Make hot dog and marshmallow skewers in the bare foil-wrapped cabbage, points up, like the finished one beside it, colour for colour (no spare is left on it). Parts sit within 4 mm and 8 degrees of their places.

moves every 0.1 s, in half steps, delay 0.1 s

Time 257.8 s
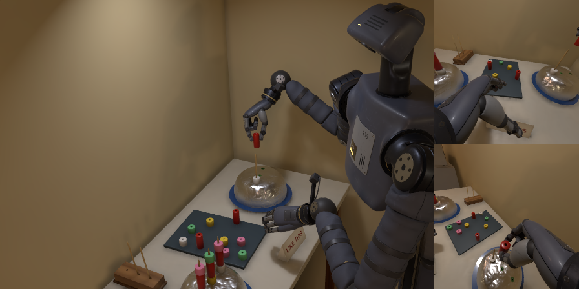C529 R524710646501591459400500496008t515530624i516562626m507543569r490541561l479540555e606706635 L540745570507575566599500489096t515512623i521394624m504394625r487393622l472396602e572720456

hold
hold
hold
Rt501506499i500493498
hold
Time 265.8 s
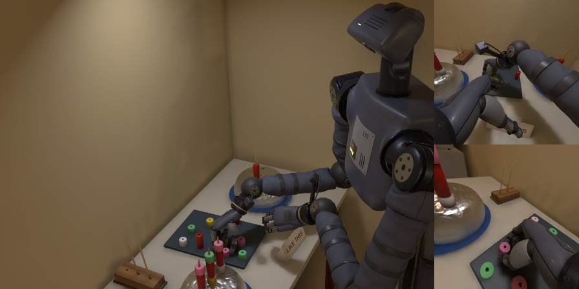C529 R490768563502591459400500496012t516527624i515564626m507543574r491541566l479539560e592725600 L540745570507575566599500489096t515512623i521394624m504394625r487393622l472396602e572720456

Rt500505499i501495499l500500497
Rm500500497r499500497
Ri500496499m500500497r499500497l500500498
Rl500501498
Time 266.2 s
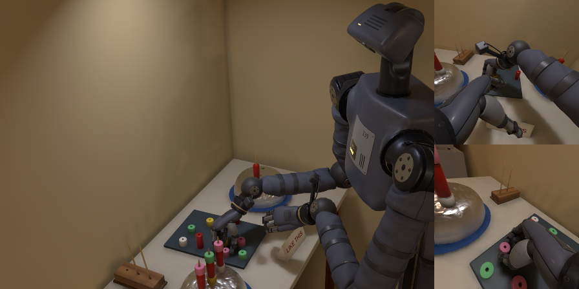C529 R490768563502591459400500496011t515527624i516563625m507544570r490541562l479539556e592725600 L540745570507575566599500489096t515512623i521394624m504394625r487393622l472396602e572720456

hold
hold
R501472498
R501444502
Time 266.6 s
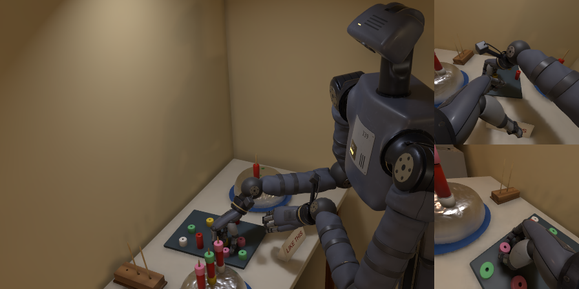C529 R490766563502591459400500496010t515528624i515563625m507544569r490541561l478540555e592725600 L540745570507575566599500489096t515512623i521394624m504394625r487393622l472396602e572720456

R508426517
R516424533
R524428554
R530432573
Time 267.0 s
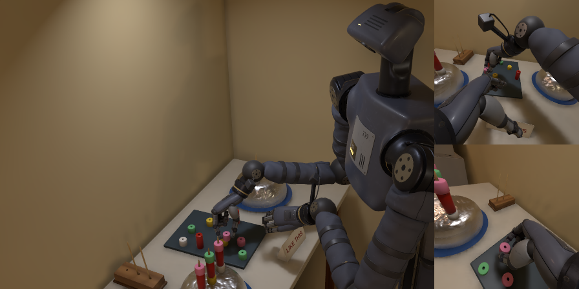C529 R493751570501591459400500496010t515528624i515562625m507544569r490541561l478540555e594723606 L540745570507575566599500489096t515512623i521394624m504394625r487393622l472396602e572720456

R532436579e524478556
R534438580e524476554
R534438580e524472554
R534438580e522470554
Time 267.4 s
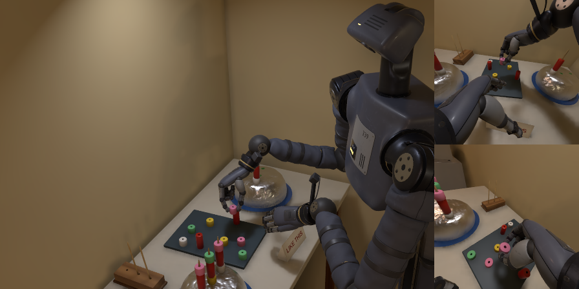C529 R500737587501591459400500496010t515528624i515562625m507544569r490541561l478540555e599718618 L540745570507575566599500489096t515512623i521394624m504394625r487393622l472396602e572720456

R532438579
R534438580
R534438580
R534440580
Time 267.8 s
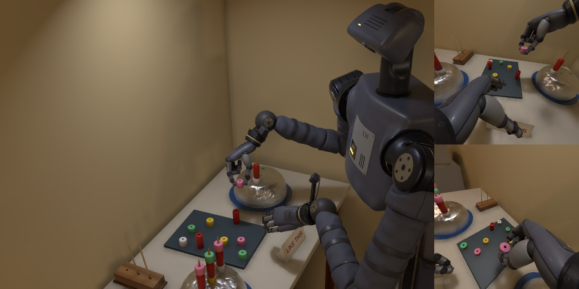C529 R507724605501591459400500496010t515528624i515562625m507544569r490541561l478540555e604711629 L540745570507575566599500489096t515512623i521394624m504394625r487393622l472396602e572720456

R533440582
R535444584
R536454589
R537466591e512480518
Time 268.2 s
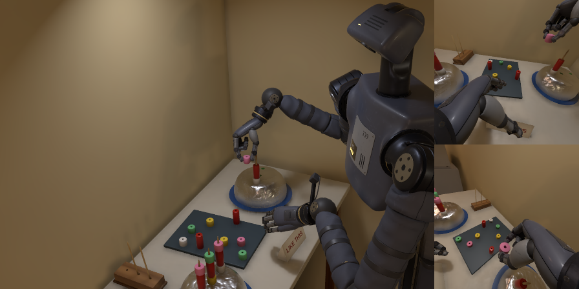C529 R515712623501591459400500496010t515528624i515562625m507544569r490541561l478540555e608705636 L540745570507575566599500489096t515512623i521394624m504394625r487393622l472396602e572720456

R536482589e512486510
R535500582
R529516568
R523526552
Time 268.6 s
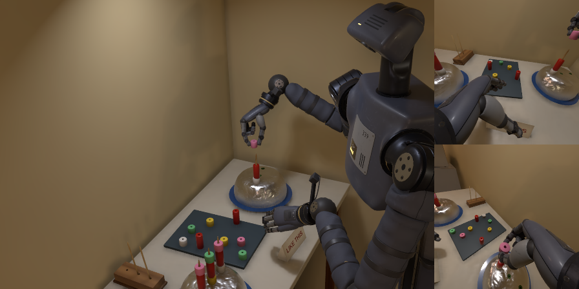C529 R522711640501591459400500496010t515528624i515562625m507544569r490541561l478540555e611703637 L540745570507575566599500489096t515512623i521394624m504394625r487393622l472396602e572720456

R515526535
R509520521
R503510511
R501504502
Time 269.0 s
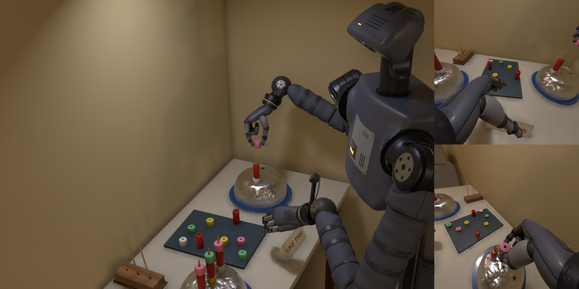C529 R524715646502591459400500496010t515528624i515562625m507544569r490541561l478540555e612703636 L540745570507575566599500489096t515512623i521394624m504394625r487393622l472396602e572720456

hold
hold
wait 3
R494500484
R490502470
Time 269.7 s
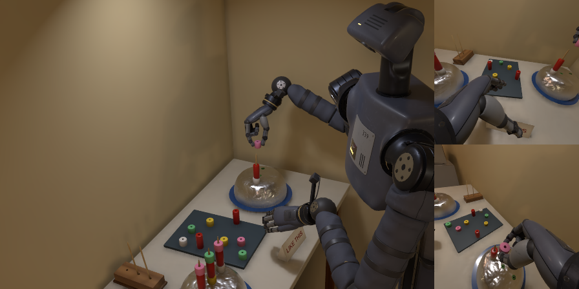C529 R524715646502591459400500496010t515528624i515562625m507544569r490541561l478540555e612703636 L540745570507575566599500489096t515512623i521394624m504394625r487393622l472396602e572720456

R490504468
R493506473
R496506484
R498506493
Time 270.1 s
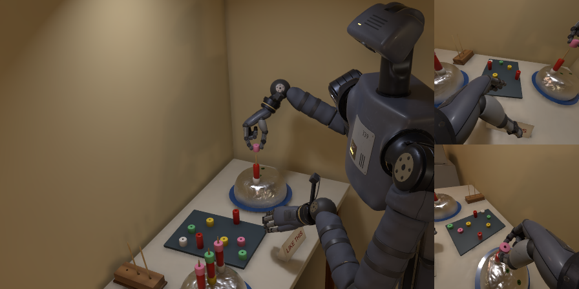C529 R522717640502591459400500496010t515528624i515562625m507544569r490541561l478540555e612704634 L540745570507575566599500489096t515512623i521394624m504394625r487393622l472396602e572720456

R501504498
R500506500
R500506500
R500506500
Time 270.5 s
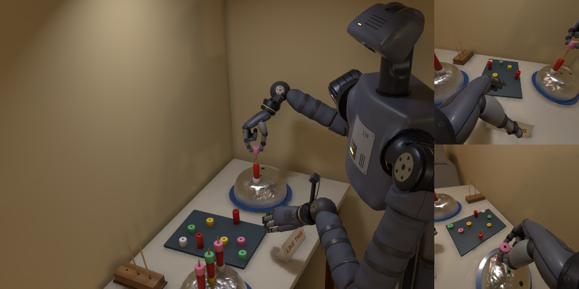C529 R522718639502591459400500496010t515528624i515562625m507544569r490541561l478540555e612705634 L540745570507575566599500489096t515512623i521394624m504394625r487393622l472396602e572720456

R500510500
R500512500
R501508498
hold
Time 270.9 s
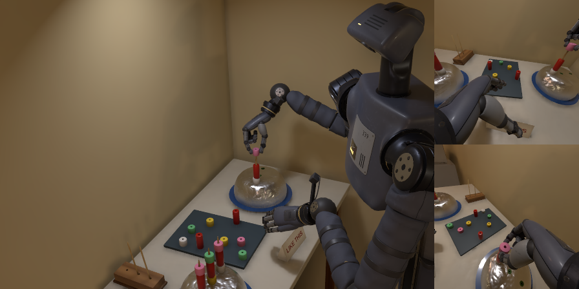C529 R522720639502591459400500496010t515528624i515562625m507544569r490541561l478540555e613705633 L540745570507575566599500489096t515512623i521394624m504394625r487393622l472396602e572720456

hold
hold
R498522501
R496544501
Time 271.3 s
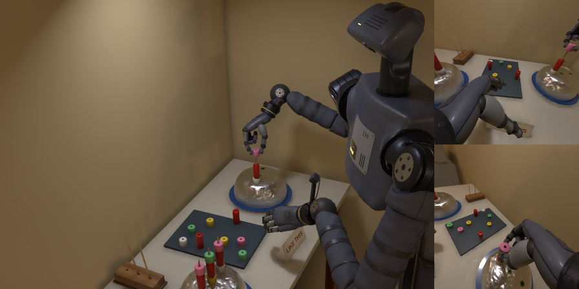C529 R522722639502591459400500496010t515528624i515562625m507544569r490541561l478540555e613706633 L540745570507575566599500489096t515512623i521394624m504394625r487393622l472396602e572720456

R496544501
R498532499
R500516500
hold
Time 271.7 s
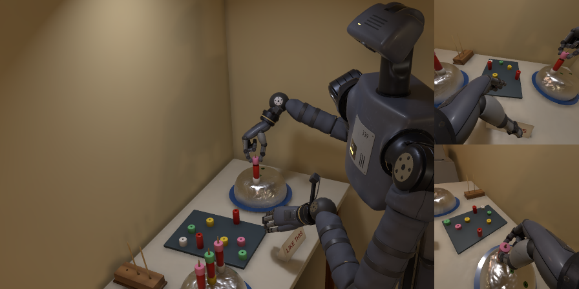C529 R521729639502591459400500496010t515528624i515562625m507544569r490541561l478540555e613707630 L540745570507575566599500489096t515512623i521394624m504394625r487393622l472396602e572720456

R500500500
hold
Ri501498500m500500499
R501502498t500501500i500499500
Rt500499500i500501500m500500501
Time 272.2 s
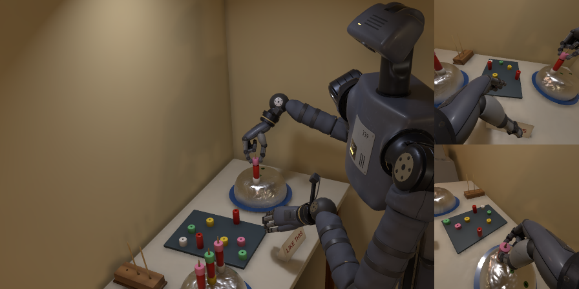C529 R521729639502591459400500496010t515528624i516563625m507544569r490541561l478540555e613707630 L540745570507575566599500489096t515512623i521394624m504394625r487393622l472396602e572720456

R500500500t500497500i500502500m500500501
R499496502t500496500i500503500
R499488504t500496500i500504500
R500478508t500496500i500507500m500500502r500500502l500500502
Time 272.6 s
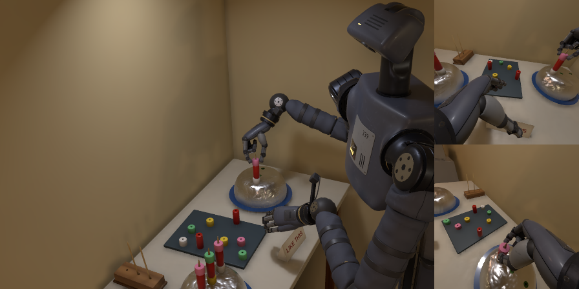C529 R521728640502591459400500496016t515524624i516566625m507544570r490541561l478540555e613707631 L540745570507575566599500489096t515512623i521394624m504394625r487393622l472396602e572720456

R500462516r500499503l500499503
R500450523m499500502
R500446523m499500503r500500502l501499502
R499452520i499501500r500500502
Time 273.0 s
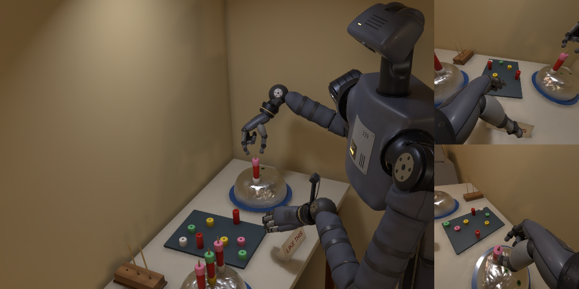C529 R521719644502591459400500496021t515522624i516572625m506544572r490540564l478539558e611704636 L540745570507575566599500489096t515512623i521394624m504394625r487393622l472396602e572720456

R499472512m500500502l501500501
Rl500500501
hold
hold
R483498479502500501500t500505500i500495500r500500501
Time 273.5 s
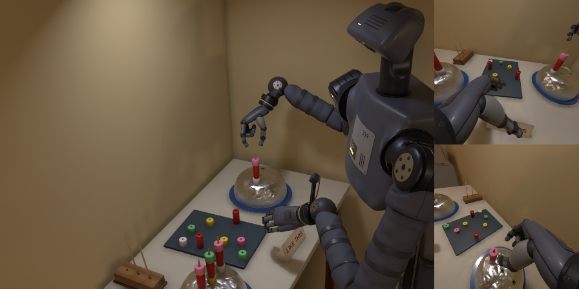C529 R521715645502591459400500496021t515521624i515573625m506543574r490540565l478539559e610702637 L540745570507575566599500489096t515512623i521394624m504394625r487393622l472396602e572720456

R464496457504500501500
R445496435506498502500i500495500
R434496422507498504500t500503500i500495500
R430494416507500504500t500503500i500495500
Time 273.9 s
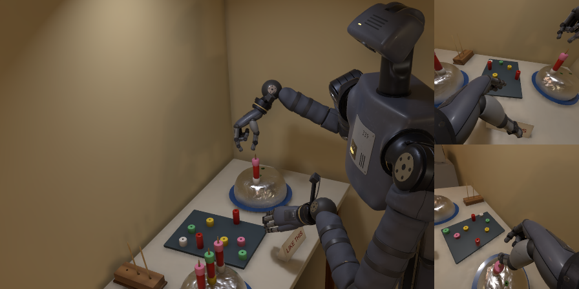C529 R510715633501593463400499495013t515526624i515567626m506543574r490540566l478539560e604703638 L540745570507575566599500489096t515512623i521394624m504394625r487393622l472396602e572720456

R430494414507502504500t500503500i501494500
R430494414507500504500t500504500i501494500
R430496414507500504500t500504500i501494500e432508500
R430496416507500504500t500504500i500494500e425510494
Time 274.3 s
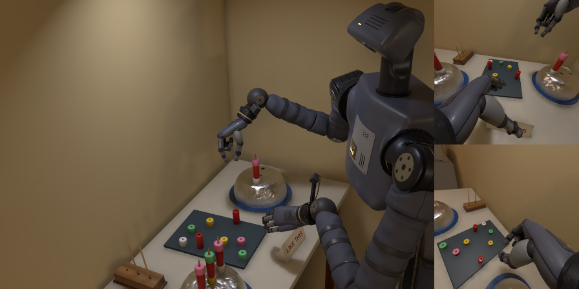C529 R496714615499595468400497495006t515531624i516560626m506543574r490540566l478539560e591704639 L540745570507575566599500489096t515512623i521394624m504394625r487393622l472396602e572720456

R430496416507500504500t500504500
R430496416507500504500t500504500
R430498416507500504500t499504500
R430500414507500506500t500502499i501497499
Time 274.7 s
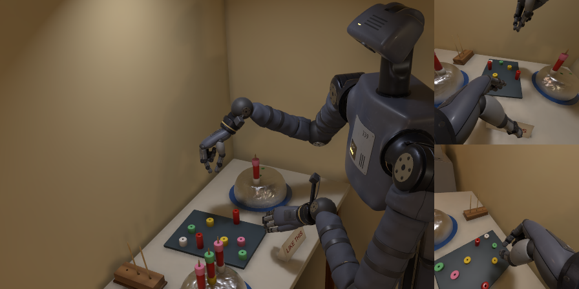C529 R481713597497596473400495495000t515536624i516556626m506543574r490540566l478539560e573705636 L540745570507575566599500489096t515512623i521394624m504394625r487393622l472396602e572720456

R430504414507500506500t501507498i502491497m500500498r500501498l501500499
R430506414507500504500t500501500i500501500m500500501r500501500l501500500
R430508416507500504500m500500501
R430510416507500504500m500500501r500500501
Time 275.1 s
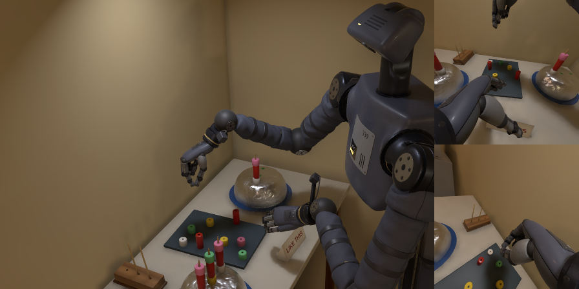C529 R466714579494597479400492494000t515538624i517554625m506543575r490541566l479539559e556707624 L540745570507575566599500489096t515512623i521394624m504394625r487393622l472396602e572720456

R430512416507500504500
R430514414507500504500
R432516415507500504500
R434518417507500504500
